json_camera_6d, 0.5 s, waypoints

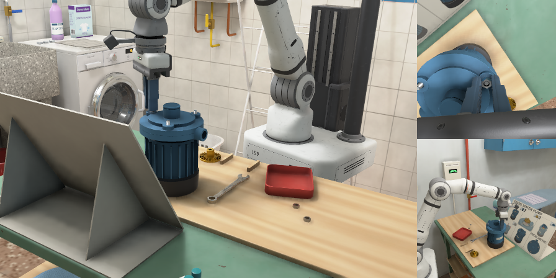R -131 -79 1034, -3 94 35, -46 -32 83, 14. Base. Camera 493, 3 -94 -35
{"arm": {"position": [-0.131, -0.079, 1.034], "rotation": [-0.888, 0.138, -0.439, -0.460, -0.324, 0.827], "gripper": 0.014}, "base": [0.000, 0.000, 0.000]}

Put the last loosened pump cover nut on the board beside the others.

{"arm": {"position": [-0.130, -0.080, 1.034], "rotation": [-0.987, 0.032, -0.159, -0.160, -0.350, 0.923], "gripper": 0.021}, "base": [0.000, 0.000, 0.000]}
